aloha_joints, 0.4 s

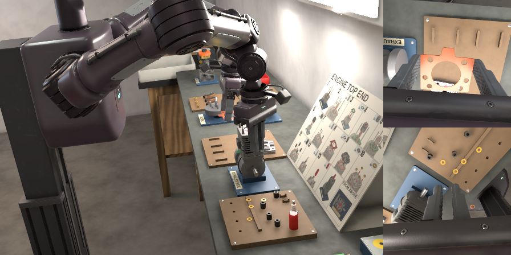R joints 122 32 -119 107 -71 22 30, 468 -138 166, 0 0 -100, -75 -66 0, 12. L joints 119 34 -121 105 -75 30 155, 435 168 148, -20 0 -98, 1 100 0, 75. Torso joints 752. Base. Camera 278 -1108 630, 3 93 -38, 99 -8 -11
[2.077, 0.600, -2.119, 1.827, -1.315, 0.519, 2.698, 0.68, 2.124, 0.557, -2.082, 1.862, -1.245, 0.382, 0.525, 0.11, 0.752, 0.000, 0.000, 0.000]

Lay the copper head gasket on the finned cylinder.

[2.163, 0.384, -2.026, 1.741, -1.311, 0.642, 2.854, 0.65, 2.082, 0.776, -2.139, 1.916, -1.265, 0.267, 0.954, 0.11, 0.752, 0.000, 0.000, 0.000]
